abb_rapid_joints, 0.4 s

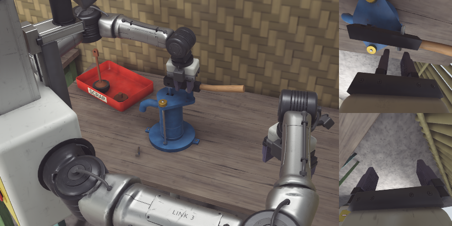R joints 104 70 -93 109 98 -98 39, 461 -401 357, 0 0 -100, 0 -100 0, 94. L joints 94 27 -94 93 86 -88 97, 568 102 276, 10 5 -99, 51 -86 0, 30. Torso joints 306. Base. Camera -169 -809 1083, 47 63 -62, 79 -62 -4
T_ROB_R: MoveAbsJ [104.1,70.5,-93.2,108.7,97.7,-98.1,38.6], vmax, fine, tool0;
T_ROB_R: g_MoveTo 94.0;
T_ROB_L: MoveAbsJ [93.5,27.0,-94.3,92.8,86.4,-87.6,96.8], vmax, fine, tool0;
T_ROB_L: g_MoveTo 30.2;
Set_torso [306.1];
Set_base [0.0,0.0,0.0];

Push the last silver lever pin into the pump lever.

T_ROB_R: MoveAbsJ [103.7,70.6,-93.4,108.8,97.3,-97.6,38.5], vmax, fine, tool0;
T_ROB_L: MoveAbsJ [92.1,36.6,-94.9,110.8,86.9,-86.8,114.0], vmax, fine, tool0;
T_ROB_L: g_MoveTo 44.2;
Set_torso [310.7];
Set_base [-0.1,-0.1,0.0];
